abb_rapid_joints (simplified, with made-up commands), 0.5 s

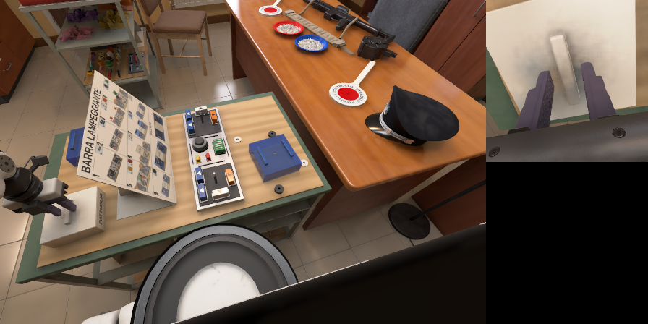R joints -96 87 95 90 93 85 0, 593 428 87, 0 0 -100, 8 -100 0, 30. Torso joints 607. Base. Camera 239 -19 666, 54 -15 -83, -26 -97 0
MoveAbsJ [-95.6,86.8,95.1,90.2,93.3,85.0,0.3], v10, fine, tool0;
g_MoveTo 29.8;
Set_torso [606.6];
Set_base [0.0,0.0,0.0];

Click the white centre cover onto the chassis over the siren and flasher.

MoveAbsJ [-95.5,86.0,96.0,89.9,94.1,84.0,0.4], v30, fine, tool0;
g_MoveTo 0.0;
Set_base [0.0,0.1,0.0];
